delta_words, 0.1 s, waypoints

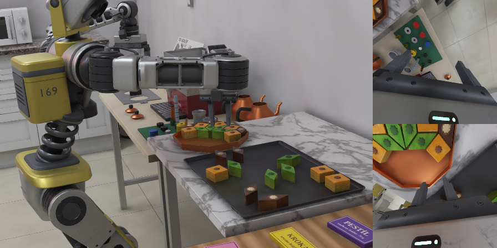R 75 440 1455, 0 100 1, 97 0 -25, 39. L -217 308 1781, 0 100 0, -92 0 40, 110. Base. Camera 528, -2 29 96, 100 7 0

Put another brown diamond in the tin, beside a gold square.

R right 25 down 6 near 74 ccw 5 L right 0 cw 1 B500500500
